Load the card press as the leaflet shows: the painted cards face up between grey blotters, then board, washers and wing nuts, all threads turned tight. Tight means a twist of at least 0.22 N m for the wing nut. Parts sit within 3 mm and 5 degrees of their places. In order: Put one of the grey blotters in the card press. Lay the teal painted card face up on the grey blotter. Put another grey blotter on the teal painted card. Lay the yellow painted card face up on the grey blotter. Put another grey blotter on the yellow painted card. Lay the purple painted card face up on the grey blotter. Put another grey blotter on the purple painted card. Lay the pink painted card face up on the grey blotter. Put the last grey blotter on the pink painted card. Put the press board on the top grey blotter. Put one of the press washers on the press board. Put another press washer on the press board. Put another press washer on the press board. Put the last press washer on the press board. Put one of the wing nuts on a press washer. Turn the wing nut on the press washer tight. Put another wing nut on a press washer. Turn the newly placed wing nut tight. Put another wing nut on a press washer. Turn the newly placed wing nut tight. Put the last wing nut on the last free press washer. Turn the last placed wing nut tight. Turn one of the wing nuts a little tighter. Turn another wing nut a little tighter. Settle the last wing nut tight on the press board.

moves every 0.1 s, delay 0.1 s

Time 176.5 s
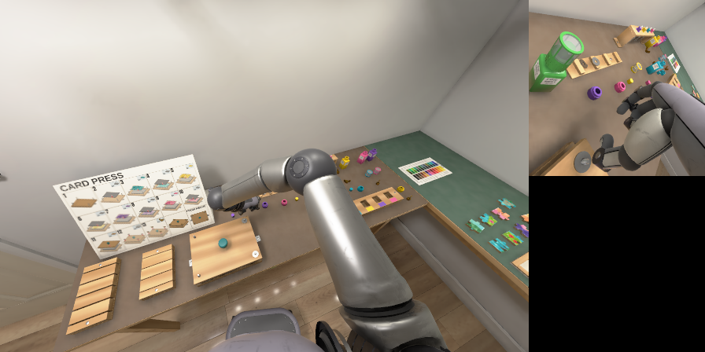C549 R485649344501600501581499558020t514517590i514562592m506537562r492534555e519559308 E495549

R541514567
R540516566500500501500
R537517561
R533516554
R524516539
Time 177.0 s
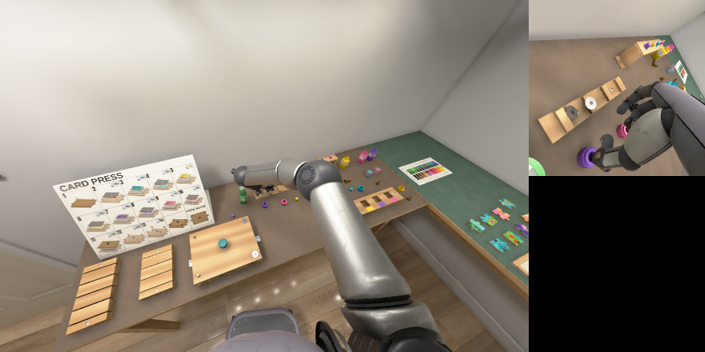C549 R499655370500600500581500558020t514517590i514562592m506537562r492534555e526569311 E495549

R514516523
R506513510
hold
hold
hold
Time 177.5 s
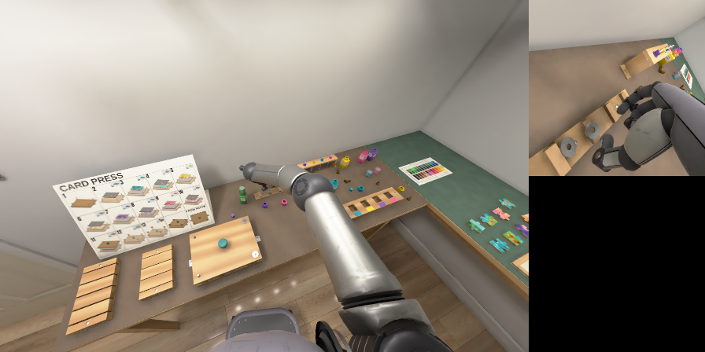C549 R505660378500600500581500558020t514517590i514562592m506537562r492534555e525579310 E495549

hold
R499506498
R499513498
R499518498
R499519498
R499517498
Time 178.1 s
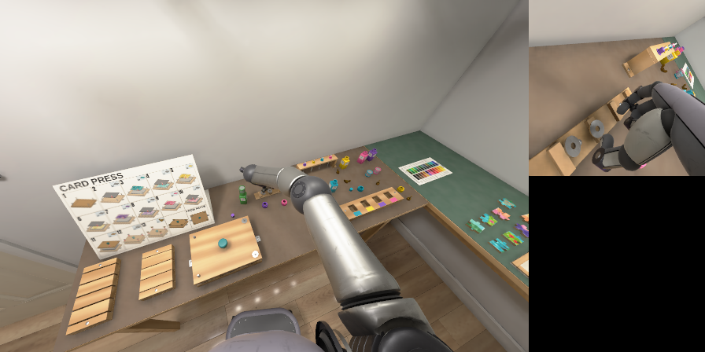C549 R505664378500600500581500558020t514517590i514562592m506537562r492534555e524582310 E495549

R499515498
hold
R499505499
hold
Rt500504500i500496500
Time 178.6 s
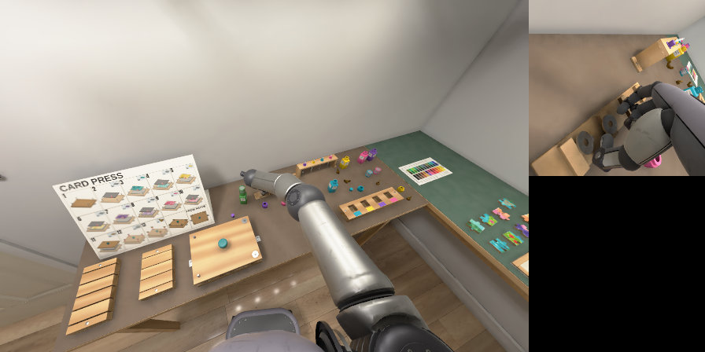C549 R504669377500600500581500558020t514517590i514562592m506537562r492534555e522587308 E495549

Rt500505500i500495500
Rt501504500i501495500
Ri501495500
Rt501502500i501495500
Ri500495500
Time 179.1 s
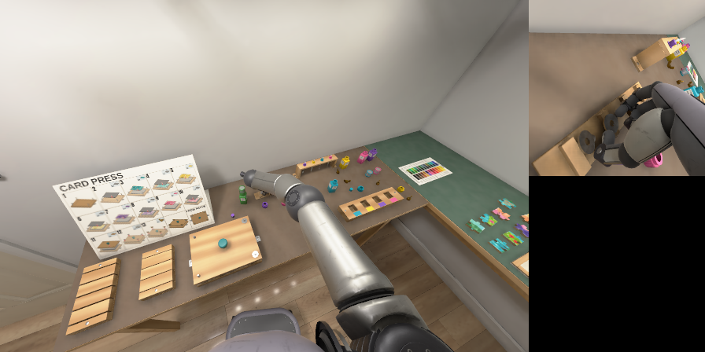C549 R504669377500600500581500558012t514522590i515556592m506537562r492534555e521587308 E495549

Rt500503500i500495500
Rt500503500i501495500
Rt499500500i500499499
Rt500503498i501497497m500500498r500500498
Rm500500497
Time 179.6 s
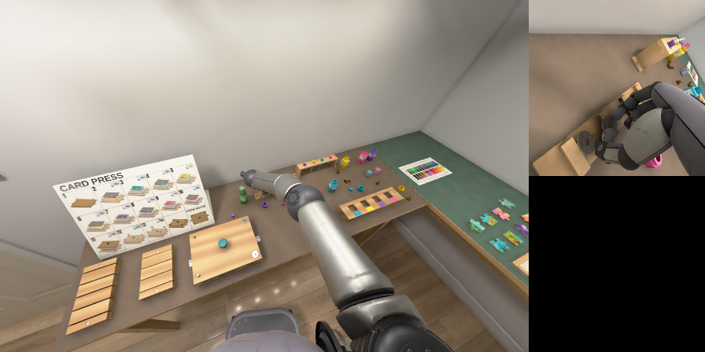C549 R504669378500600500581500558009t515523591i515551592m506537562r492534555e521587309 E495549

Rt501505498i501495498r500500497
Rt500504499m500500497
Rr500500498
Rm500500497r500500498
hold
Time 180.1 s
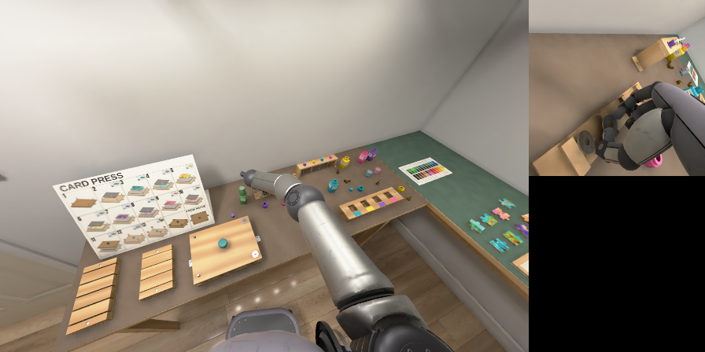C549 R504669378500600500581500558008t515524591i515552592m506537558r492534552e521587308 E495549

Rm500500498r500500498
R500499499
R500496499
R500491500m500501499r500501499
R500483500
R498476498500501500500
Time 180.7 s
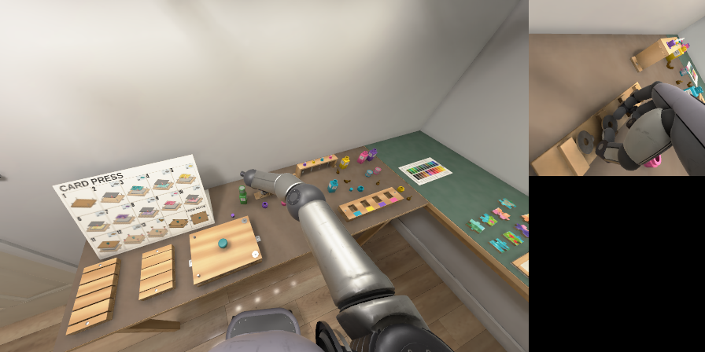C549 R504668377500600500581500558008t515524591i515552592m506537555r492534549e522586309 E495549

R494469491500506500500
R487465480500514500500
R476466463500525500500
R465468448500535500500
R457473437500541500500
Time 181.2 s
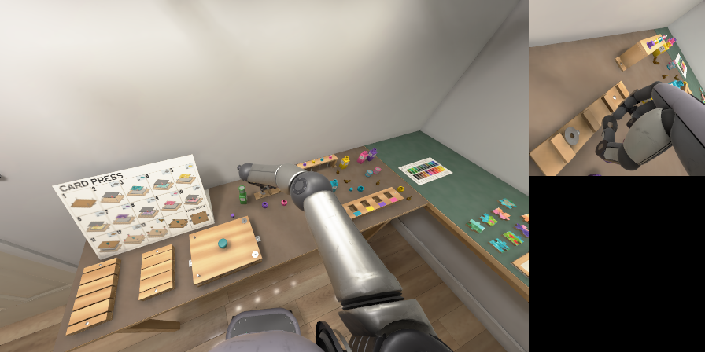C549 R501658373500600500587500548009t515524591i515552592m506538554r492535549e523577310 E495549

R454476431499545500500
R453479428499546499500
R452481426499547499500
R452483426499547499500
R451485426499547500500
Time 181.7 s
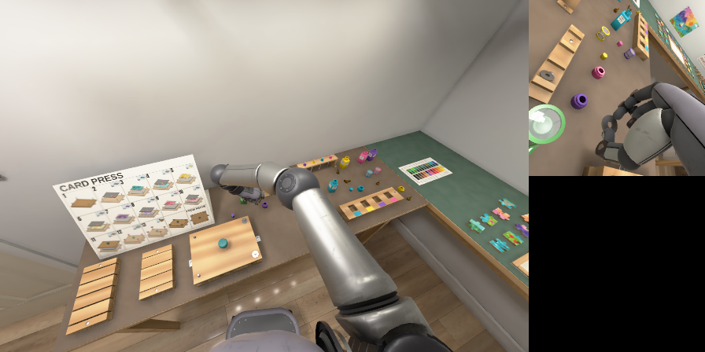C549 R484649348499600501600501493009t515524591i515552592m506538554r492535549e514572308 E495549

R451487426499547500500
R451489426499548500500
R451491425499548499500e489500495
R451494425499548500500
R451498425499548500500
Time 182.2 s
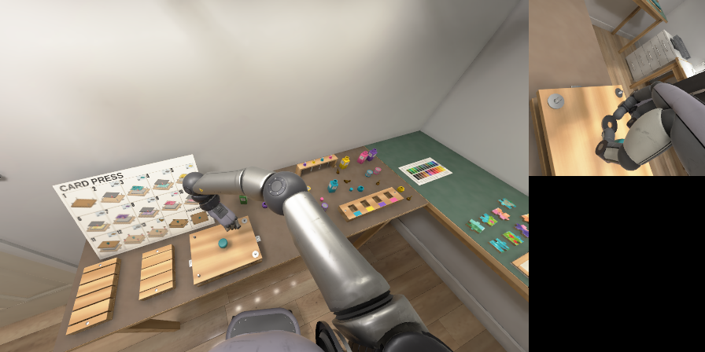C549 R466644320500600501577501436009t515524591i515552592m506538554r492535549e508572305 E495549

R451502426499547500500e497511499
R454509431499545500500t500504497i500496498r500501499
R459515439499541500500e501521499
R470519455499531501500e501523499
R481521471499520501500
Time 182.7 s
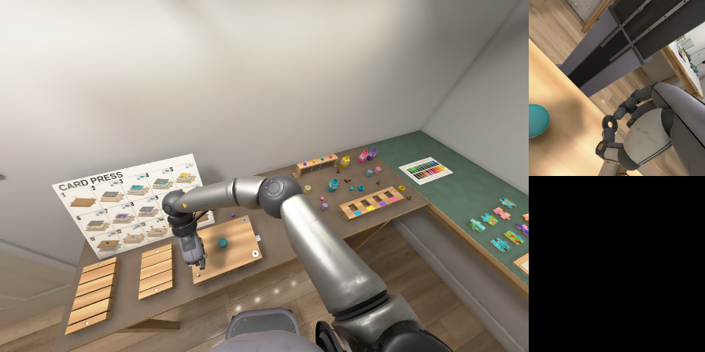C549 R448644293501600501527501404009t515524591i515552592m506538554r492536548e506574305 E495549

R491517486
hold
R499504498
hold
hold
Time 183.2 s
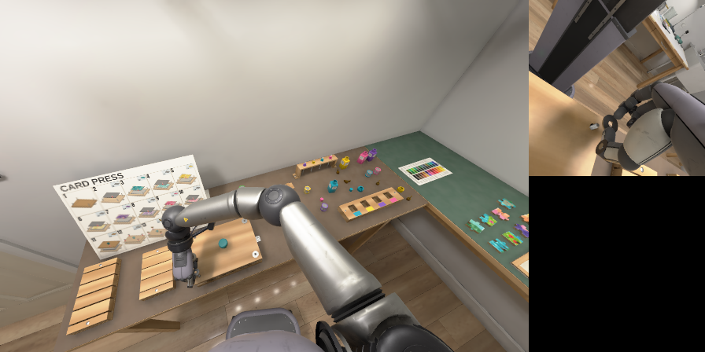C549 R444651286500600500510500401008t515524590i515553592m506538554r492536548e506581304 E495549

hold
R500507498500500498500
R501513497499500497500
R501518497499500496500
R501517498
R501516498
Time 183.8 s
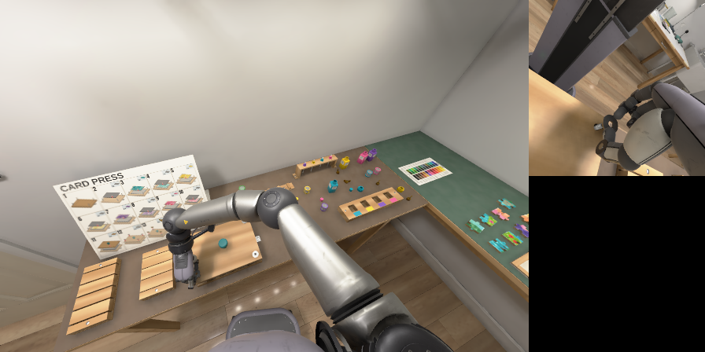C549 R444654286502600499510499400008t515524590i515553592m506538554r492536548e505583303 E495549

R501513499t500503499i501496499
R500509499t500501500i500499500
Rt500499500i500501500
Rt500497500i500503499
Rt500496500i500504500
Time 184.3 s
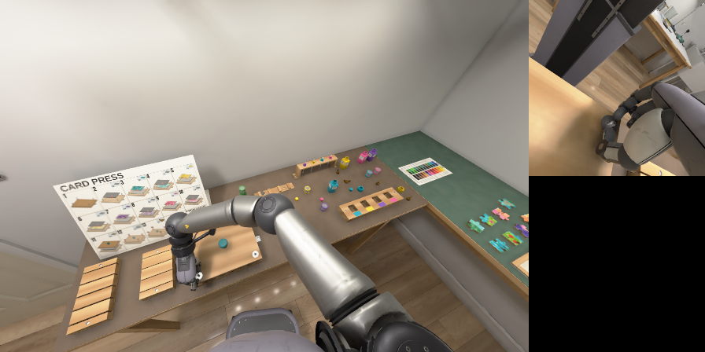C549 R444659285504600499510499401009t515524591i515553592m506538554r492536548e504586302 E495549

Rt499494500i499508500m500499504r500499503
Rm500499506r500499504
Rm500499506r500499505
Rr500499504
Rm500500502r500499504
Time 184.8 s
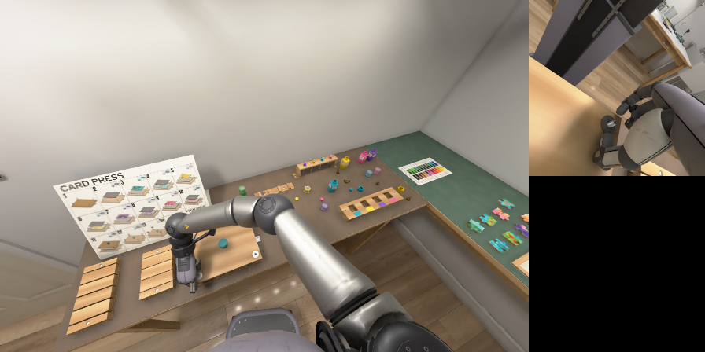C549 R444660285504600499510499401019t514517590i514561592m506537560r492535552e504587302 E495549

hold
hold
R500491500m500500501
R501481501500499500500
R504470506500493501500
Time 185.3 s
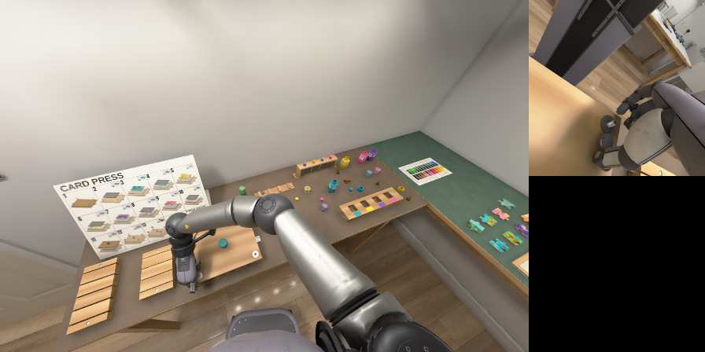C549 R444659285504600499510499401019t514517590i514561592m506537562r492534555e504586302 E495549

R509463514499484502500
R518465529499469504500
R527471543498456506500
R535479556498445508500
R539485563499439509500
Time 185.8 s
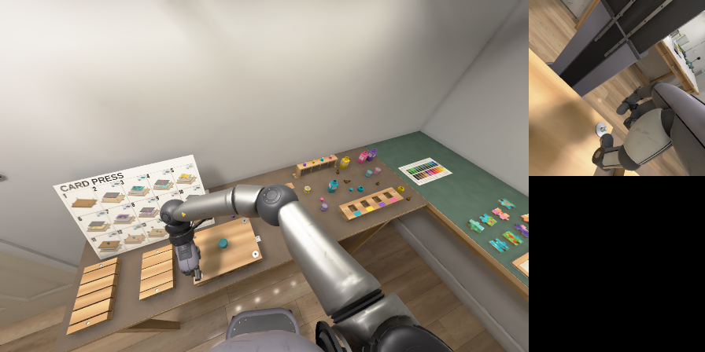C549 R448647292500600499535499406019t514517590i514561592m506537562r492534556e505579304 E495549

R542490567500436510500
R543494569502435510500
R544498569504434511500
R544501570506434511500
R544504570507434512500
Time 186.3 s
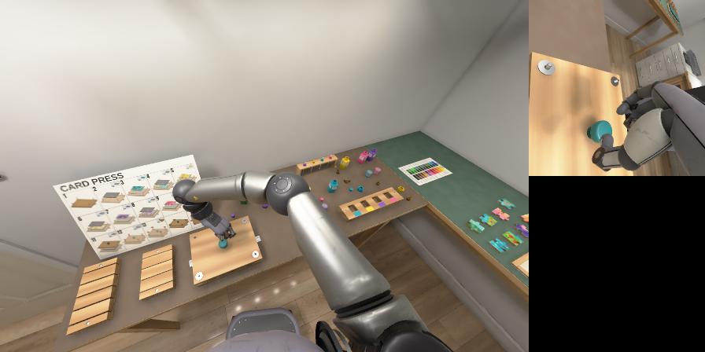C549 R463644318488599495592509463019t514517590i514561592m506537562r492534556e511573307 E495549

R543506569509434512500
R543508569510434513500
R543510568512435514500
R542513567513435514500
R542517566515436515500
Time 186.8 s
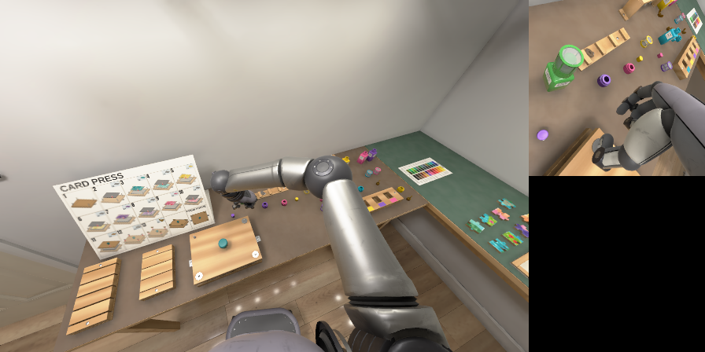C549 R479646345477597491584525548019t514517590i514561592m506537562r492534556e532566311 E495549

R540521563516438515500
R537524558516441515500
R532525549515449514500
R527526541514458512500
R519525529512471509500
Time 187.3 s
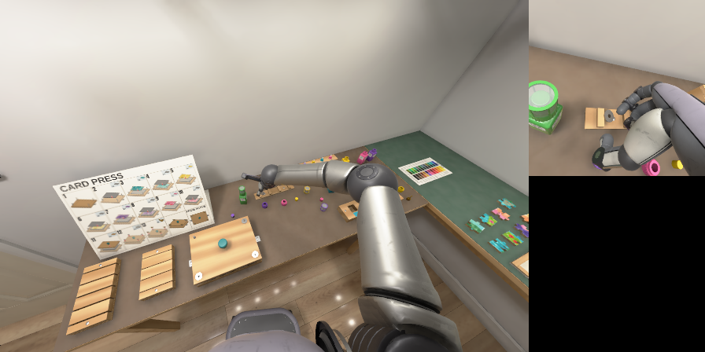C549 R493654369467593485517521596019t514517590i514561592m506537562r492534556e554572309 E495549

R512523519509482506500
R506517509
hold
hold
R499501500
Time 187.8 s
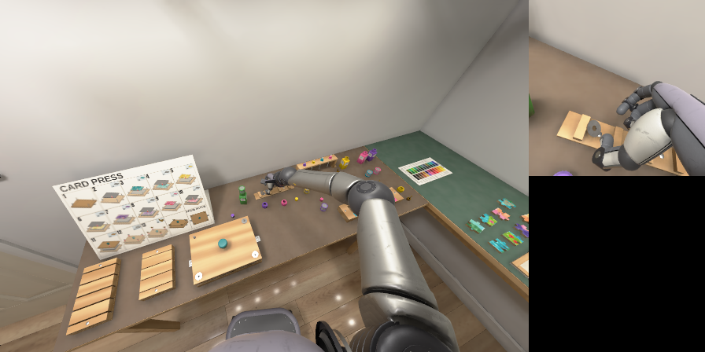C549 R499662377463592486489511599019t514517590i514561592m506537562r492534556e557582308 E495549

hold
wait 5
R498498499
hold
hold
hold
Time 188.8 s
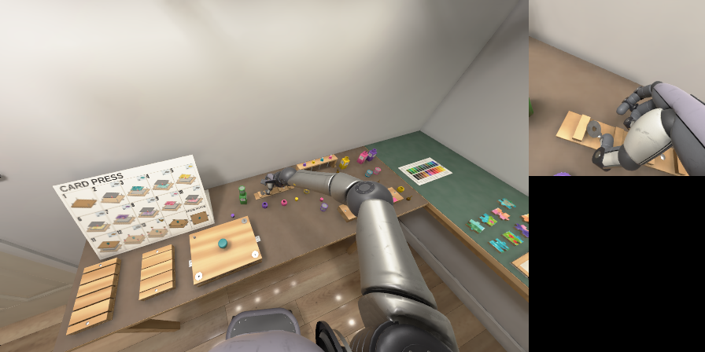C549 R498663377463592486489511599019t514517590i514561592m506537562r492534556e557583308 E495549

R497506498
R495512498
R493517497
R493517497
R493516497
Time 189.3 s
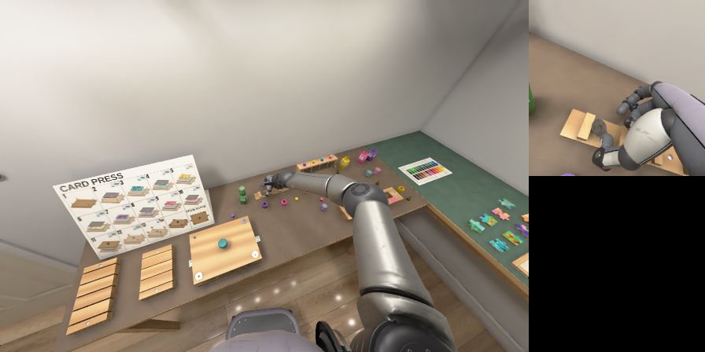C549 R497666377463592486489511599019t514517590i514561592m506537562r492534556e555585308 E495549

R494514497
R496510498
hold
R498501499
Rt500504500i500495500
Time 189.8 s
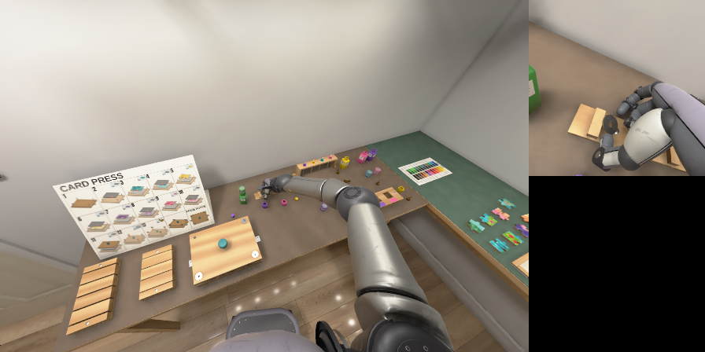C549 R496671376463592486489511599019t514517590i514561592m506537562r492534555e552588308 E495549

Rt500505500
Ri501495500
Ri501495500
Ri501495500
Rt500502500i500495500
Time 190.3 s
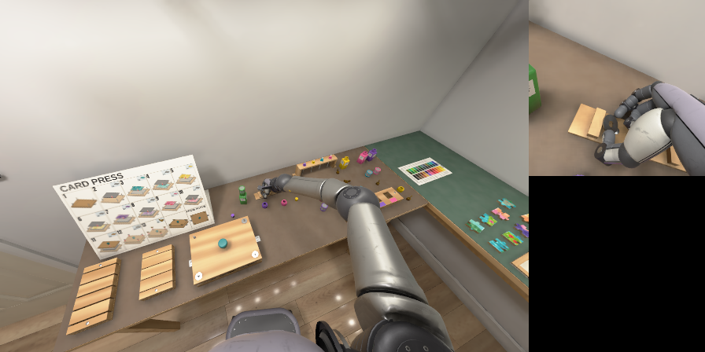C549 R496671376463592486489510599011t514522590i515554592m506537562r492534556e552588308 E495549

Rt501503500i501495500
Rt501500500i500499500
Rt500502499i500497498m500500499r500500499
Rt500503498i500496497m500500497r500500497
hold
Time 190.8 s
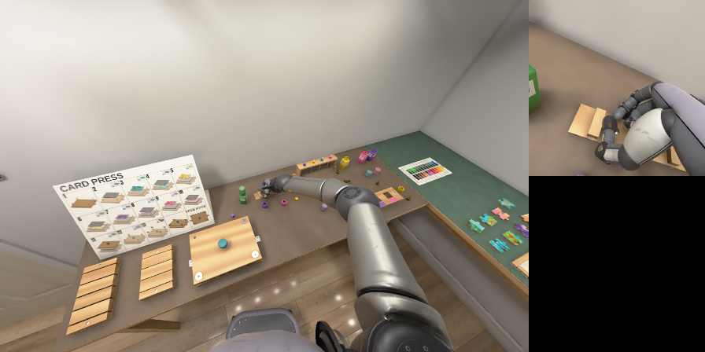C549 R495671376463592486489511599009t514523591i515551592m506537562r492534555e552588308 E495549

Rt500504498i501495498m500500497
Rm500500497r500500498
Rr500500498
Rm500500497r500500498
hold
Rm500500498r500501498
R499499500
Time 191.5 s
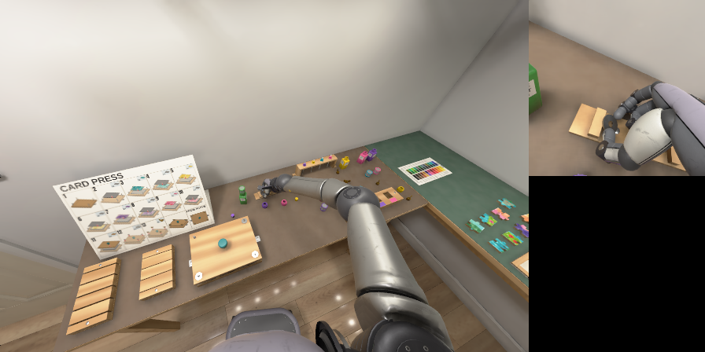C549 R495671376463592486489511599008t514524591i515552592m506537556r492534550e552588308 E495549

R499497500
R499492500
R499485499m500501499r499501499
R499477498t500502499i501496499m500501500r500501500
R498468493501498499500m500500501r500500501
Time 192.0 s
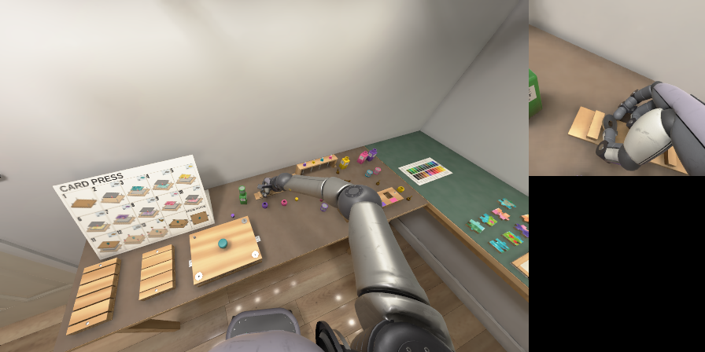C549 R496668376463592486489511599008t514524591i515552592m506537554r491535549e553587308 E495549

R496460485502497498500m500500502
R489456470504494496500e521459497
R480456454506491494500e523461494
R470461441507488493500e518468494
R461467435508487492500e510479496
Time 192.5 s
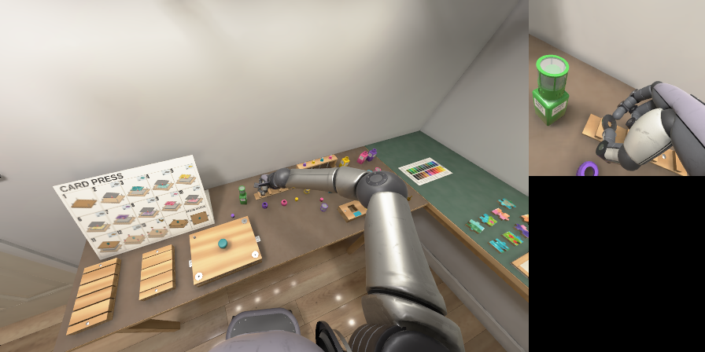C549 R492654367468594488483507598008t514524591i515552592m506537556r492535550e559574308 E495549

R453475434507487492500
R447483434507487492500r500500501
R443490436507487492500t500503498i500495498
R440496438506486492500m500500499r500500499e459499511
R437500441506486491500e448502511
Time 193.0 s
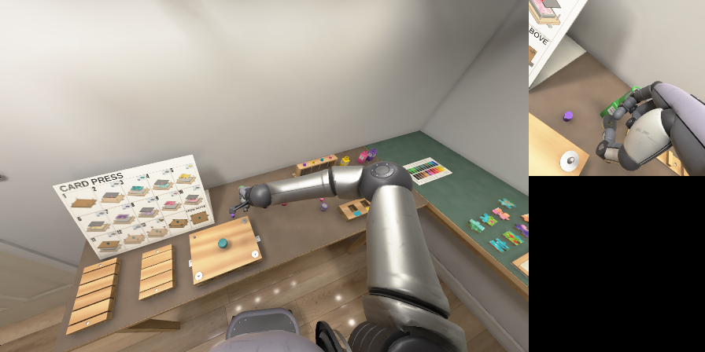C549 R474646342481598493466500594008t514524591i515552593m506537556r492535550e558568308 E495549

R435503443505486491500e438505510
R432506447505486491500t500502499i501496498e431507506
R430507452505486491500t500501499m500500501r500500501
R431508463505487492500
R435507474504489492500
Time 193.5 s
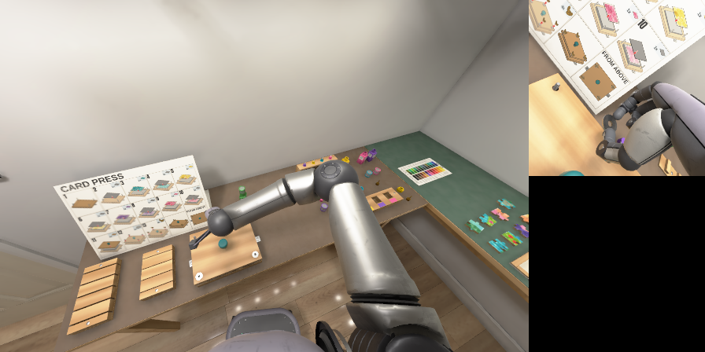C549 R449648322494600497449499586008t514524591i515552593m506537556r492535549e534570312 E495549

R451509486503492495500
R468512494502495497500
R485510498501497499500
R494506500
hold
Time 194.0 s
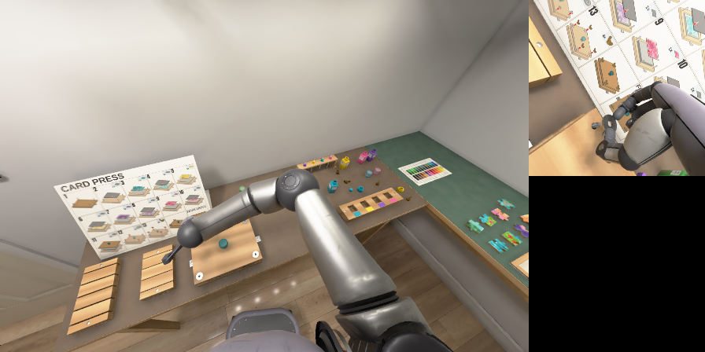C549 R434652317500600500442500581008t514524591i515552593m506537556r492535550e515573308 E495549

hold
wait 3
R501500500
R502500500
hold
hold
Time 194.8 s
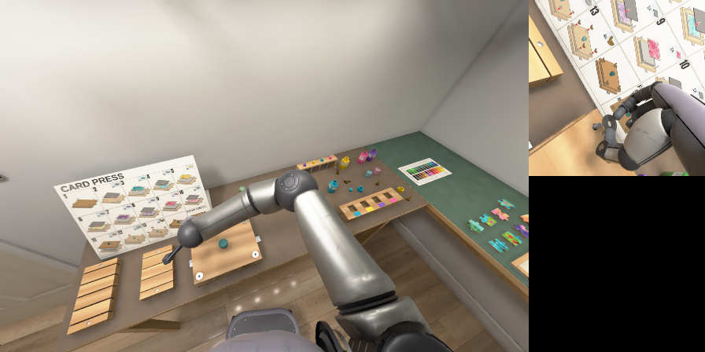C549 R434653318500600500441500581008t514524591i515552593m506537556r492535550e515574308 E495549

hold
hold
R498506501502500500500
R497511502504500501500e498513499
R497515502505500502500e495514498
R498515501e496514498
